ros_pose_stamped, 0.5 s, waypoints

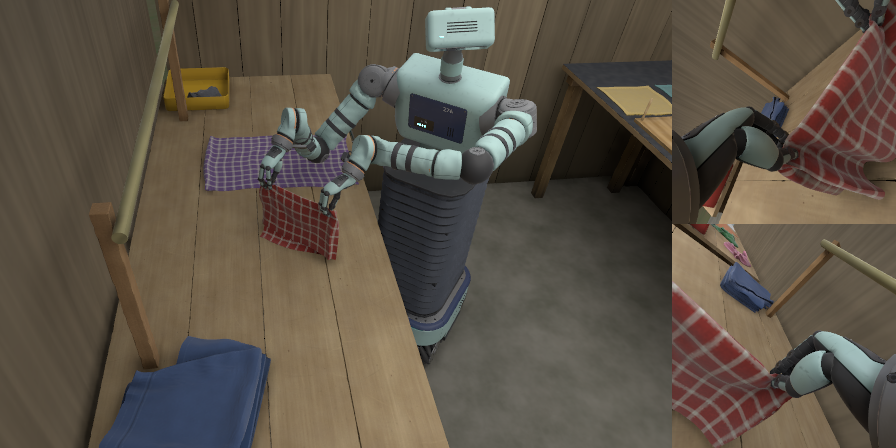R 565 -316 968, 26 0 -97, 96 -8 26, 0, tips 10 30 104, 18 38 104, 3 41 106. L 566 -110 966, 25 0 -97, -93 29 -24, 0, tips 15 -34 103, 18 -47 104, 4 -43 105. Base. Camera 1526 463 1893, -66 -37 -66, -52 85 4
right_pose: {position: {x: 0.5648, y: -0.3156, z: 0.9679}, orientation: {x: 0.728, y: 0.673, z: 0.097, w: 0.087}}
right_gripper: {position: 0.0000}
right_thumb: {thumb_x: 0.0099, thumb_y: 0.0305, thumb_z: 0.1038}
right_index: {index_x: 0.0179, index_y: 0.0384, index_z: 0.1042}
right_middle: {middle_x: 0.0028, middle_y: 0.0408, middle_z: 0.1055}
left_pose: {position: {x: 0.5659, y: -0.1099, z: 0.9663}, orientation: {x: -0.590, y: 0.798, z: -0.075, w: 0.100}}
left_gripper: {position: 0.0000}
left_thumb: {thumb_x: 0.0146, thumb_y: -0.0339, thumb_z: 0.1033}
left_index: {index_x: 0.0177, index_y: -0.0473, index_z: 0.1043}
left_middle: {middle_x: 0.0036, middle_y: -0.0429, middle_z: 0.1047}
base: {forward: 0.0000, left: 0.0000, turn_left: 0.000}

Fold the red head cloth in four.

right_pose: {position: {x: 0.5641, y: -0.3175, z: 1.0111}, orientation: {x: 0.728, y: 0.673, z: 0.098, w: 0.091}}
right_thumb: {thumb_x: 0.0173, thumb_y: 0.0663, thumb_z: 0.0837}
right_index: {index_x: 0.0139, index_y: 0.0146, index_z: 0.0883}
right_middle: {middle_x: 0.0052, middle_y: 0.0262, middle_z: 0.0966}
left_pose: {position: {x: 0.5650, y: -0.1090, z: 1.0094}, orientation: {x: -0.589, y: 0.797, z: -0.077, w: 0.105}}
left_thumb: {thumb_x: 0.0178, thumb_y: -0.0658, thumb_z: 0.0830}
left_index: {index_x: 0.0163, index_y: -0.0260, index_z: 0.0930}
left_middle: {middle_x: 0.0039, middle_y: -0.0303, middle_z: 0.0976}
base: {forward: 0.0001, left: 0.0000, turn_left: 0.000}
